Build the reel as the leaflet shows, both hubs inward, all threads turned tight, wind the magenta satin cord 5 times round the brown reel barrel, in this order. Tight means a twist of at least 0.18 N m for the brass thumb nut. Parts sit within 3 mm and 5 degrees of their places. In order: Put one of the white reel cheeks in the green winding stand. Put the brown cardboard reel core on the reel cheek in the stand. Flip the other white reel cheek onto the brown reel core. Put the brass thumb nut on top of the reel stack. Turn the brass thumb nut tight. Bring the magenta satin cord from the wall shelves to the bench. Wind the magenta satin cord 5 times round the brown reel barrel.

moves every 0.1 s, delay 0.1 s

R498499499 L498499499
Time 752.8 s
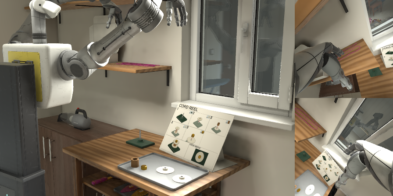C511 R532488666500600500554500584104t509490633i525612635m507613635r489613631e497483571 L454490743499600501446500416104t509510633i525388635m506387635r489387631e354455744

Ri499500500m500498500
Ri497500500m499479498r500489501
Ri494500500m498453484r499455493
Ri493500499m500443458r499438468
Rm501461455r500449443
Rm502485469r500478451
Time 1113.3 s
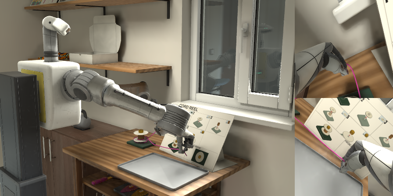C511 R545650663499600500566500575000t519545622i520555623m507548567r489547560e523579557 L517640764508599493435500424000t519455623i520444624m507451568r489453560e409583753

R491501512500500499500t502515494 L479509519499503499500t502485493
R491501512t502515494 L478509519498503498500t502485493e479510508
R492501511t502515494 L479509519498503498500t502485493e480511506
R492501511t502515493 L479510519499504499500t502485493
R494500507t502514493 L477509517499503498500t502485493
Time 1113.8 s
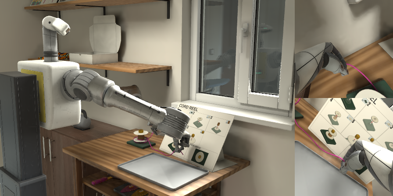C511 R541652670500600500566500575000t519545623i520555623m507548567r489547560e524585563 L505646775510599490430500429000t519455623i520444624m507451568r489453560e395587759

R497499503t502514493 L474509511498500497500t502485493
Rt502515494 L472508505497498497500t502485493
Rt502515494 L471508501496497497500t502485493
R499499500t502515494 L470508499496497496500t502485493
Rt502515493 L470508498496497496500t502485493
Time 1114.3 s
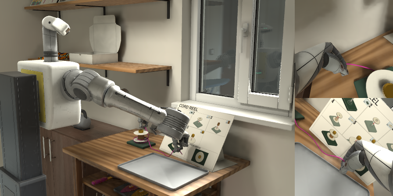C511 R540652671500600500566500575000t519545623i520555623m507548567r489547560e524585564 L493651778515598486432500427000t519455623i520444624m507451568r489453560e382591762

Rt502514493 L471508498496497497500t502485493
Rt502514493 L471508498496496497500t502485493
Rt502515494 L472507495497495497500t502485493e473511498
Rt502515494 L475506490498492498500t502485493
Rt502515494 L477504485499488499500t502485493
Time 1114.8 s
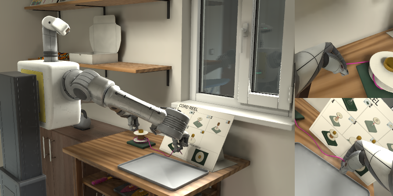C511 R540652671500600500566500575000t519545623i520555623m507548567r489547560e524585564 L477655775523596482440500420000t519455623i520444624m507451568r489453560e362597762

R499499499t502515493 L478503481500485500500t502485493
Rt502514493 L480503478500484501500t502485493
Rt502514493 L483503476500483501500t502485493
Rt502515494 L485502475500482501500t502485493e502520488
Rt502515494 L488501475501482501500t502485493
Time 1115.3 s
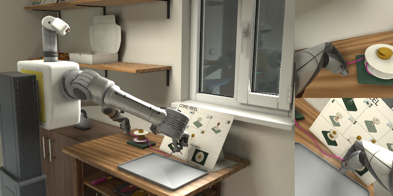C511 R540652671500600500566500575000t519545622i520555623m507548567r489547560e524585564 L468657765528595489463500407000t519455623i520444624m507451568r489453560e356602760

Rt502515494 L492501478501485501500t502485493
Rt502515493 L495501483500489501500t502485493
Rt502514493 L497500490500494501500t502485493
Rt502514493 L498499496t502485493
Rt502515494 L499499498500499500500t502485493
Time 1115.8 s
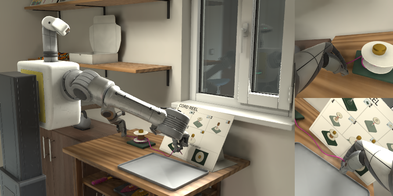C511 R540652671500600500566500575000t519545622i520555623m507548567r489547560e524585564 L464657757529596495483500401000t519455623i520444624m507451568r489453560e359609755

Rt502515494 Lt502485493
Rt502515494 Lt502485493
Rt502515493 Lt502485493
Rt502514493 L499500497500499500500t502485493e505498501
Rt502514493 L499500492500495500500t502485493e510493504
Rt502515494 L498501487500492500500t502485493e516490505
